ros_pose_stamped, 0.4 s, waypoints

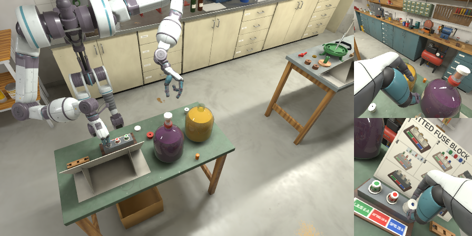R 542 -34 95, 0 0 -100, 100 2 0, 15, tips 21 32 153, 23 81 155, 9 54 91. L 540 422 305, 53 -41 -75, -62 -78 -1, 23, tips 21 -27 154, 22 -88 155, 8 -54 93. Base. Camera 1442 -16 1185, -60 31 -74, 45 89 1
right_pose: {position: {x: 0.5421, y: -0.0340, z: 0.0954}, orientation: {x: -0.702, y: -0.713, z: -0.002, w: 0.000}}
right_gripper: {position: 0.0147}
right_thumb: {thumb_x: 0.0209, thumb_y: 0.0323, thumb_z: 0.1530}
right_index: {index_x: 0.0232, index_y: 0.0806, index_z: 0.1549}
right_middle: {middle_x: 0.0089, middle_y: 0.0542, middle_z: 0.0911}
left_pose: {position: {x: 0.5397, y: 0.4221, z: 0.3049}, orientation: {x: 0.882, y: -0.307, z: 0.338, w: 0.114}}
left_gripper: {position: 0.0235}
left_thumb: {thumb_x: 0.0211, thumb_y: -0.0274, thumb_z: 0.1535}
left_index: {index_x: 0.0223, index_y: -0.0881, index_z: 0.1550}
left_middle: {middle_x: 0.0081, middle_y: -0.0544, middle_z: 0.0929}
base: {forward: 0.0000, left: 0.0000, turn_left: 0.000}

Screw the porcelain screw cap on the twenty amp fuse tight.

right_pose: {position: {x: 0.5412, y: -0.0335, z: 0.0953}, orientation: {x: -0.718, y: -0.696, z: -0.002, w: 0.000}}
right_gripper: {position: 0.0000}
right_thumb: {thumb_x: 0.0239, thumb_y: 0.0558, thumb_z: 0.1461}
right_index: {index_x: 0.0272, index_y: 0.0577, index_z: 0.1469}
right_middle: {middle_x: 0.0090, middle_y: 0.0535, middle_z: 0.0843}
left_pose: {position: {x: 0.5397, y: 0.4222, z: 0.3051}, orientation: {x: 0.882, y: -0.308, z: 0.338, w: 0.114}}
left_gripper: {position: 0.0237}
left_thumb: {thumb_x: 0.0210, thumb_y: -0.0276, thumb_z: 0.1535}
left_index: {index_x: 0.0223, index_y: -0.0884, index_z: 0.1550}
left_middle: {middle_x: 0.0080, middle_y: -0.0545, middle_z: 0.0931}
base: {forward: 0.0001, left: -0.0002, turn_left: 0.000}
